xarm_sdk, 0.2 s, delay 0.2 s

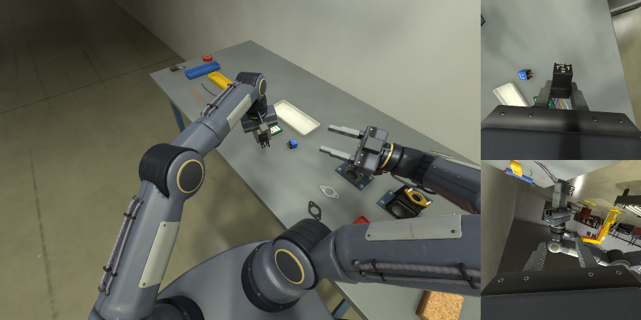R 254 -408 241, 84 54 -9, -53 76 -38, 54. L 437 -328 110, -6 -25 -97, 32 91 -26, 32. Camera 38 -36 627, 54 -27 -80, -45 -89 0
right.set_servo_cartesian([253.7, -408.1, 240.8, -103.5, 66.8, -69.7])
right.set_gripper_position(417)
left.set_servo_cartesian([437.4, -328.0, 109.9, -165.0, 1.6, 160.9])
left.set_gripper_position(245)

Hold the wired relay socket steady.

left.set_servo_cartesian([461.2, -319.4, 89.3, -175.2, 12.9, 150.6])
left.set_gripper_position(0)
